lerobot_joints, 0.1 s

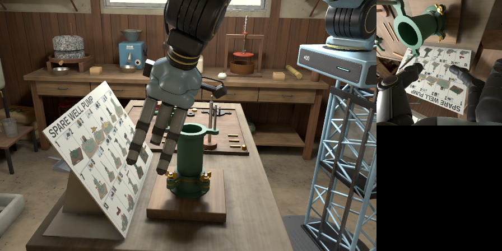R joints -23 53 19 77 -45 67 -11, 773 342 1128, 17 -40 -90, 37 87 -32, 64, tips 0 -52 176, 30 125 157, 0 35 178, -30 125 157. Torso joints 707. Base. Camera 859 985 1392, -21 -90 -37, -98 21 2
{"j1.pos": -22.8, "j2.pos": 52.7, "j3.pos": 19.3, "j4.pos": 76.7, "j5.pos": -44.9, "j6.pos": 67.1, "j7.pos": -10.7, "grip.pos": 42, "thumb_x.pos": 0.0, "thumb_y.pos": -52.3, "thumb_z.pos": 175.8, "index_x.pos": 30.3, "index_y.pos": 124.9, "index_z.pos": 156.9, "middle_x.pos": 0.0, "middle_y.pos": 35.4, "middle_z.pos": 178.0, "ring_x.pos": -30.3, "ring_y.pos": 124.6, "ring_z.pos": 156.8, "t1.pos": 706.9, "forward.pos": 0.0, "left.pos": 0.0, "turn_left.pos": 0.0}

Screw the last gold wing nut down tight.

{"j1.pos": -25.0, "j2.pos": 53.6, "j3.pos": 16.0, "j4.pos": 74.4, "j5.pos": -42.9, "j6.pos": 69.4, "j7.pos": 0.1, "grip.pos": 29, "thumb_x.pos": 0.0, "thumb_y.pos": -41.3, "thumb_z.pos": 175.8, "index_x.pos": 30.3, "index_y.pos": 124.5, "index_z.pos": 156.9, "middle_x.pos": 0.0, "middle_y.pos": 24.4, "middle_z.pos": 178.0, "ring_x.pos": -30.3, "ring_y.pos": 124.4, "ring_z.pos": 156.7, "t1.pos": 706.7, "forward.pos": 0.0, "left.pos": 0.0, "turn_left.pos": 0.0}
